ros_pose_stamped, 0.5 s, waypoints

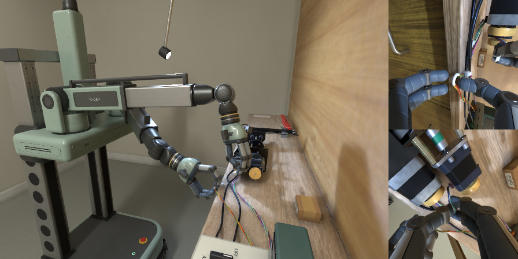R 759 -213 918, 28 -22 -93, 77 -53 35, 0, tips 0 -2 144, 12 1 146, -12 2 145. L 692 -242 851, 90 -14 -41, 40 -8 91, 14, tips 0 16 130, 12 -15 131, -12 -15 131. Camera 813 -854 1224, -30 92 -27, 95 31 0
right_pose: {position: {x: 0.7587, y: -0.2130, z: 0.9177}, orientation: {x: 0.870, y: 0.458, z: 0.072, w: 0.166}}
right_gripper: {position: 0.0000}
right_thumb: {thumb_x: 0.0000, thumb_y: -0.0023, thumb_z: 0.1440}
right_index: {index_x: 0.0115, index_y: 0.0007, index_z: 0.1460}
right_middle: {middle_x: -0.0115, middle_y: 0.0015, middle_z: 0.1454}
left_pose: {position: {x: 0.6921, y: -0.2420, z: 0.8513}, orientation: {x: 0.642, y: 0.541, z: 0.359, w: 0.409}}
left_gripper: {position: 0.0141}
left_thumb: {thumb_x: 0.0000, thumb_y: 0.0163, thumb_z: 0.1297}
left_index: {index_x: 0.0115, index_y: -0.0149, index_z: 0.1307}
left_middle: {middle_x: -0.0115, middle_y: -0.0148, middle_z: 0.1308}

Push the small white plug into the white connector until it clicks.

right_pose: {position: {x: 0.7588, y: -0.2130, z: 0.9177}, orientation: {x: 0.870, y: 0.458, z: 0.069, w: 0.166}}
right_thumb: {thumb_x: 0.0000, thumb_y: 0.0052, thumb_z: 0.1405}
right_index: {index_x: 0.0115, index_y: -0.0072, index_z: 0.1420}
right_middle: {middle_x: -0.0115, middle_y: -0.0054, middle_z: 0.1422}
left_pose: {position: {x: 0.6927, y: -0.2420, z: 0.8518}, orientation: {x: 0.642, y: 0.541, z: 0.359, w: 0.409}}
left_gripper: {position: 0.0051}
left_thumb: {thumb_x: 0.0000, thumb_y: 0.0112, thumb_z: 0.1298}
left_index: {index_x: 0.0115, index_y: -0.0099, index_z: 0.1307}
left_middle: {middle_x: -0.0115, middle_y: -0.0101, middle_z: 0.1306}
